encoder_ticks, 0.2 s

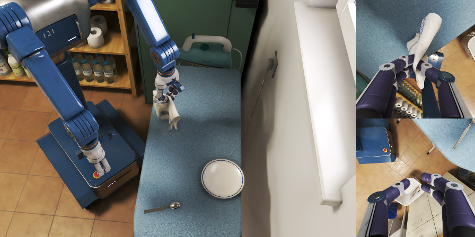R joints 133 -11 80 9 -52 2, 618 -151 1062, 0 0 -100, 100 0 0, 20, tips 0 -19 145, 12 18 146, -12 18 147. L joints 144 -6 103 6 -39 91, 539 200 1053, 0 2 -100, 3 -100 -2, 0, tips 0 8 146, 12 -5 147, -12 -5 148. Torso joints 817. Camera 1171 -270 2063, -44 36 -82, 64 77 0
3565,1928,2957,2150,1454,2075,20,0,-19,145,12,18,146,-12,18,147,3682,1976,3221,2114,1600,3087,0,0,8,146,12,-5,147,-12,-5,148,817

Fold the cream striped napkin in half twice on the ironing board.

3564,1929,2956,2149,1454,2076,21,0,-20,145,12,18,146,-12,18,146,3682,1976,3220,2114,1600,3088,0,0,-8,139,12,8,142,-12,9,142,817
